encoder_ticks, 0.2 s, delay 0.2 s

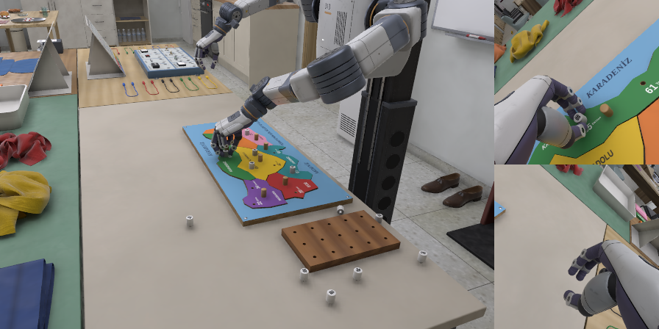R joints 69 108 -84 122 -106 40 -157, 399 -479 169, 0 0 -100, 100 0 0, 23, tips 15 28 124, 24 66 125, 6 66 125, -10 40 66, -21 40 59. L joints 77 31 -113 114 22 -64 98, 492 37 34, 6 -8 -100, -98 20 -7, 11, tips 14 -34 124, 24 -60 125, 5 -59 125, -10 -43 56, -22 -42 51. Torso joints 699. Base. Camera 823 1079 549, -32 -83 -46, -94 35 1
2829,3274,1097,3438,840,2499,261,23,15,28,124,24,66,125,6,66,125,-10,40,66,-21,40,59,2926,2399,768,3346,2295,1322,3168,11,14,-34,124,24,-60,125,5,-59,125,-10,-43,56,-22,-42,51,699,0,0,2048

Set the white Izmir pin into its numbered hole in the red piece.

2829,3274,1096,3438,839,2499,262,23,15,28,124,24,66,125,6,66,125,-10,40,66,-21,40,59,2947,2400,764,3358,2311,1319,3169,21,15,-29,124,24,-64,125,5,-64,125,-10,-41,60,-22,-41,54,700,0,0,2048
